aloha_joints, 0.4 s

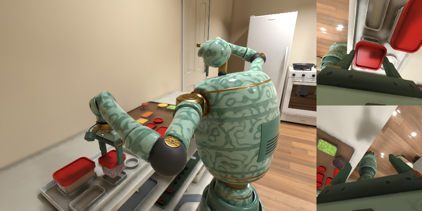R joints 165 66 -120 106 -115 141 -171, 412 -369 273, 1 0 -100, -42 -91 0, 110. L joints 109 129 -79 126 144 -131 -28, 205 545 99, 1 0 -100, 95 30 1, 79. Torso joints 225. Base. Camera -345 727 484, 76 -57 -33, -61 -79 -5
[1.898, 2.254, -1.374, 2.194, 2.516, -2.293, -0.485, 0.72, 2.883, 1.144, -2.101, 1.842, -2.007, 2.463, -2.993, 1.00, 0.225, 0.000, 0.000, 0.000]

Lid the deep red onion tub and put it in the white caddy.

[1.964, 2.278, -1.494, 2.204, 2.405, -2.239, -0.533, 0.63, 2.883, 1.144, -2.101, 1.843, -2.007, 2.464, -2.993, 1.00, 0.225, 0.000, 0.000, 0.000]
